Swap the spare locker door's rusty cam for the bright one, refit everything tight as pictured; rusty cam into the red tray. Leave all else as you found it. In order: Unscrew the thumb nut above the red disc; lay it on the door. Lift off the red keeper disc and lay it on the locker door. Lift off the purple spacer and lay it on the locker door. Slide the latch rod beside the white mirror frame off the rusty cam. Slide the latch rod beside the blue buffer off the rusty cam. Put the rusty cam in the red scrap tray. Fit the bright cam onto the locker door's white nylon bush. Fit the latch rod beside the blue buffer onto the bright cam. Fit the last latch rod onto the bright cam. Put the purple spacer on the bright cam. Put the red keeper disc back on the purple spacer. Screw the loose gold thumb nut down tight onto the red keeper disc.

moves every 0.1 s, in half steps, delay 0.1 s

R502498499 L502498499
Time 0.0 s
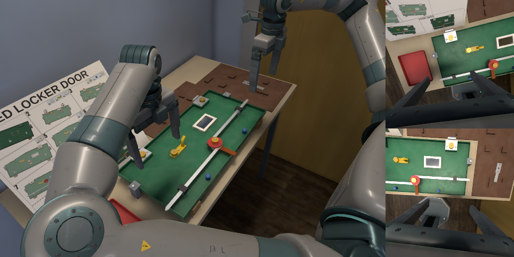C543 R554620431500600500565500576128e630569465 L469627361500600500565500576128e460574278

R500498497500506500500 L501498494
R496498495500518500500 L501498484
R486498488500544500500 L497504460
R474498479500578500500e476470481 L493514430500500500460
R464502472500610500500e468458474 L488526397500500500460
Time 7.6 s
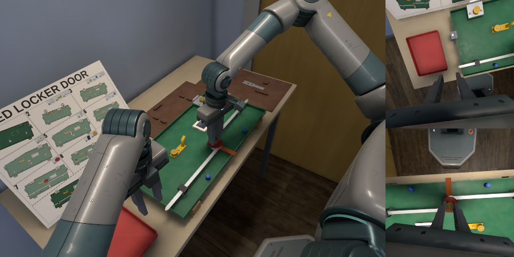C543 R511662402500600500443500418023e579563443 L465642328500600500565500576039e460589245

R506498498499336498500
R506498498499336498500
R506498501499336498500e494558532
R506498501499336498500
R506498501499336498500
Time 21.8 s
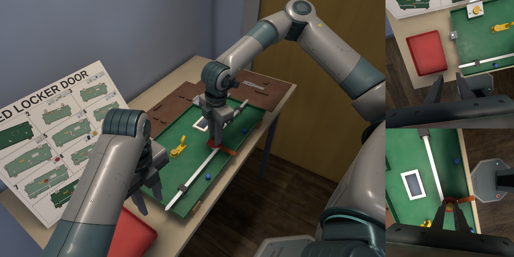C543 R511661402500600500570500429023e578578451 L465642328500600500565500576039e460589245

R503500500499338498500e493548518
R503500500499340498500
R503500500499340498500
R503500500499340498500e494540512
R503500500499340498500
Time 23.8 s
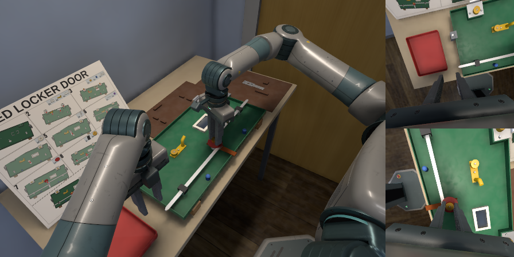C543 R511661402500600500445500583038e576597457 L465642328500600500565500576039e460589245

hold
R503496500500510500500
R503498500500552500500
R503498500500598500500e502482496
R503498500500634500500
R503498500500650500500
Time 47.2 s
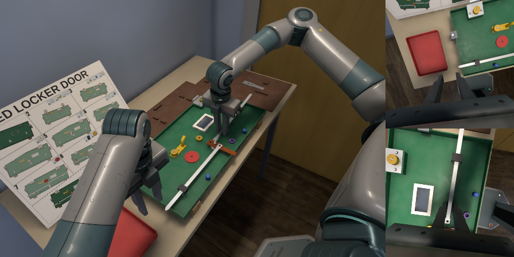C543 R519670421506599508581499441030e586585459 L465642328500600500565500576039e460589245

R502498499501500502500
R500490493
R494474479498500501500
R487460452497500502500
R474450422494500505500
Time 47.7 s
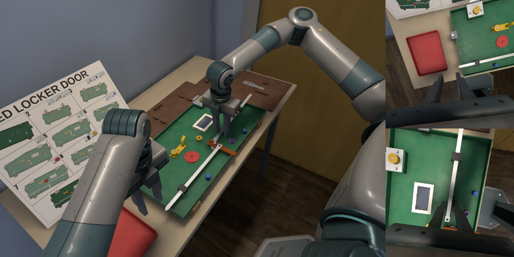C543 R519668420506600508581500441030e586584459 L465642328500600500565500576039e460589245

R465456394492500506500e446474455
R459470371490500507500
R457486370492500506500
R461496382492500506500
R472506409494500505500
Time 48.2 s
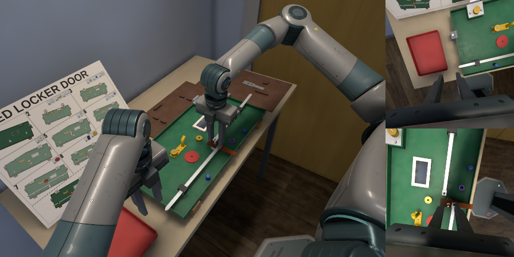C543 R510662396502600503581500441030e573579448 L465642328500600500565500576039e460589245

R482518439
R491524464495500504500
R498526484
R501520494
hold
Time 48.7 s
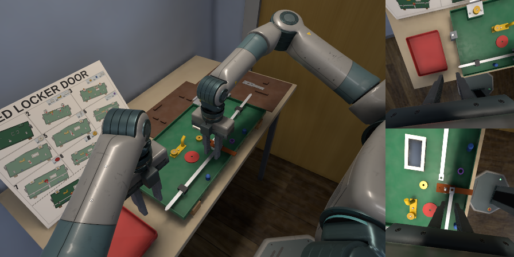C543 R508666388500600500581500441030e568582445 L465642328500600500565500576039e460589245

hold
hold
hold
R503498500500500500470
hold
hold
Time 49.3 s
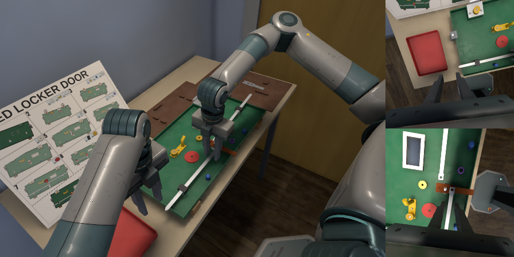C543 R508666388500600500581500441018e568582446 L465642328500600500565500576039e460589245

hold
R503496500502500499500
R503490500503500498500
R503486500505500496500
R502484499506500495500
R502484499506500495500
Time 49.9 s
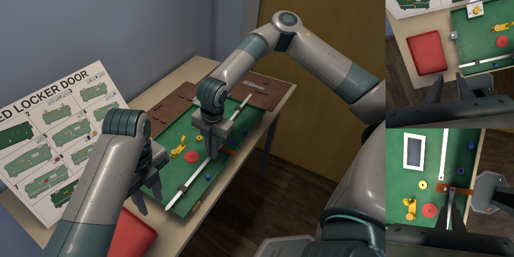C543 R508665388502600502581500441011e567581444 L465642328500600500565500576039e460589245

R500488497
R497492492
R491496484
R484498475500500503500
R480502470498500504500e476504478
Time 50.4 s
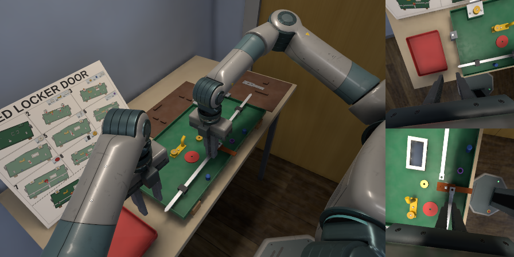C543 R506664387504600504581499441011e564580441 L465642328500600500565500576039e460589245

R483508470492500506500e486510491
R488514477487500510500
R492518486484500512500
R497520492484500512500
R500518497486500511500
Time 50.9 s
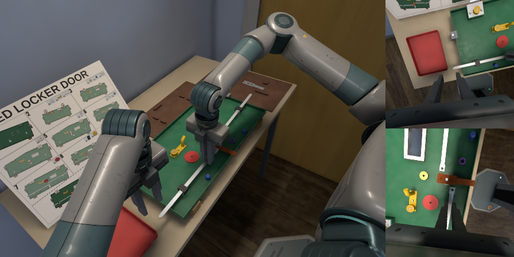C543 R503667382499600499581500441011e564583442 L465642328500600500565500576039e460589245

R502516499487500510500
R502512499
hold
R502502499497500502500
hold
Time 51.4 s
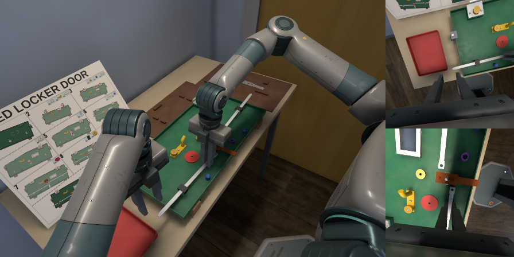C543 R503670382494600492581500441011e566586446 L465642328500600500565500576039e460589245

hold
hold
R503498500500500500519
hold
hold
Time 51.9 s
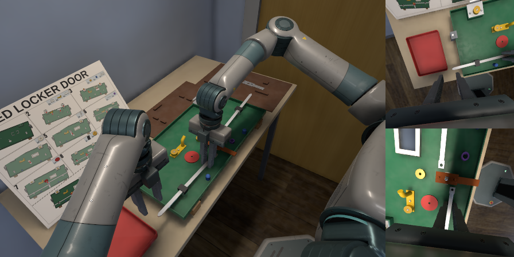C543 R503670382494599492581500441030e567586446 L465642328500600500565500576039e460589245

hold
R504496502 L504498502
R510482513500504500500 L511498512
R517466530500510500500 L522498529
R530450560500522497500 L539496558500498500500
R543444590500532497500 L558496587500496500500
R555456616499540496500 L573498610e488456617
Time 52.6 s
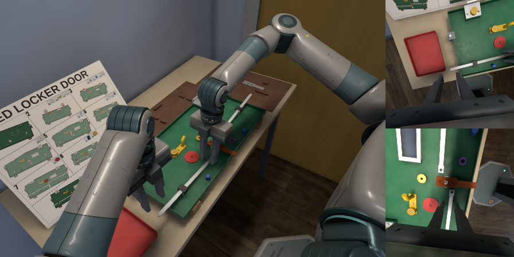C543 R505665387494600492577500436030e573583450 L468642333500600500565500576039e459586252

R561474632499546496500e601486562 L582500623500496500500
R564488639501548494500e604492559 L586502631500496500500
R565494641501550494500 L587504632502494499500
R567496642501550494500 L588514634
R567498642501550494510 L589520633502496499500
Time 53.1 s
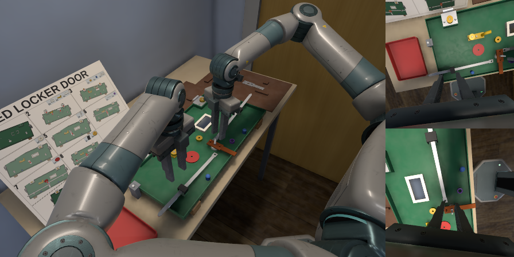C543 R517660413495600494554497416030e594581462 L483642357500600499563501578039e458577280

R567498642501550494500 L591526635503496500500
R567498642501550494500e596510535 L591530635503496500500e530490657
R567498642501550494500 L588530634503494500500e539494656
R567498642502550496500 L585530631e546498648
R567498642504550495500 L577530617502496499500
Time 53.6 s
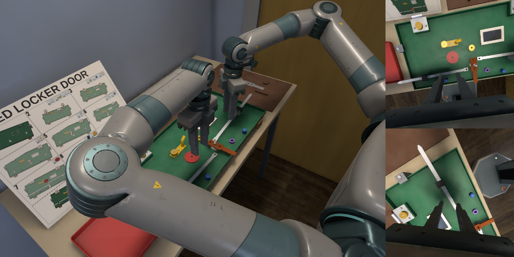C543 R528660438496600494525496403040e611583468 L499647381500600499560501580039e463575305

R565498641504550495500 L566530598
R565498641504550495500 L547530570
R565498641502550496500e564516512 L531530544503498500500
R565498641503550498500e554514509 L514526522
R565498641505550496500 L506520508
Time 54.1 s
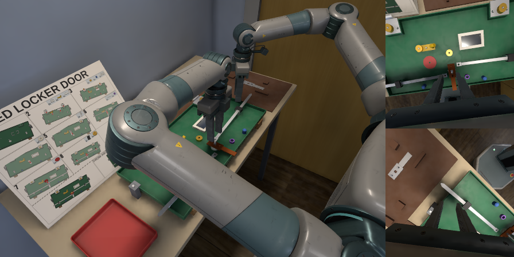C543 R542661470498600496488496401040e630587473 L511654401500600500559500581039e470577327

R563496640505550496500 L503514500
R563498640505550496500
R564498639503550498500
R562504636503548498500e512514503
R557520622503544498500
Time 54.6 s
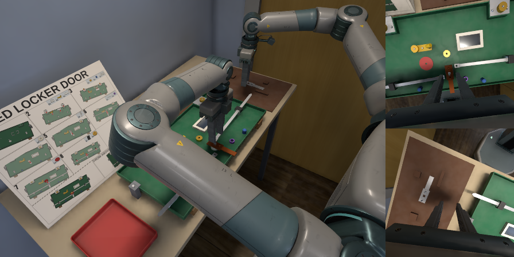C543 R554661498499600498456498410040e637590474 L512656401500600500559500581039e470578328

R548538604503538498500
R534548572503526498500
R522550546503516498500
R512540523504508499500
R504528509
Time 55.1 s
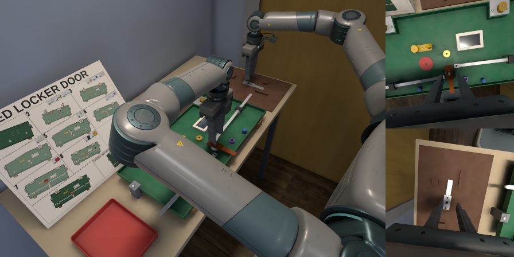C543 R562668515500600499438499422040e637595475 L512656401500600500558500581039e470578327

R503516500
R500506497
hold
R500498497500500500500
hold
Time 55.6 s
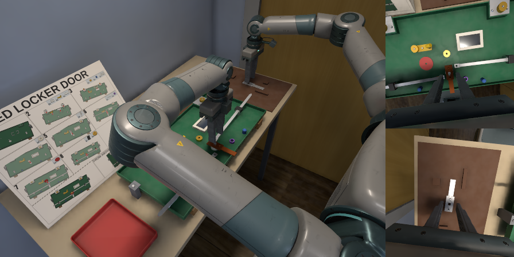C543 R562672516500600500437500422040e637596475 L512656401500600500558500581039e470578327

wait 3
R498496497 L498498497
R496496495 L496498495
hold
R498496494
hold
hold
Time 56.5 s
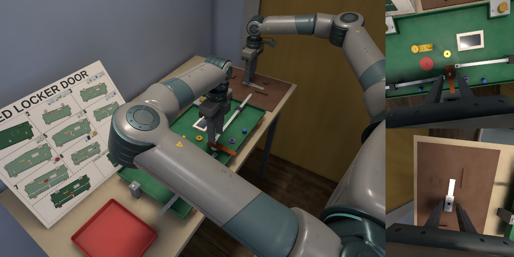C543 R562671515500600500437500422040e637595475 L511656401500600500558500581039e470578327

hold
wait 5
L500514497
L500528497
L500546497
L500552497
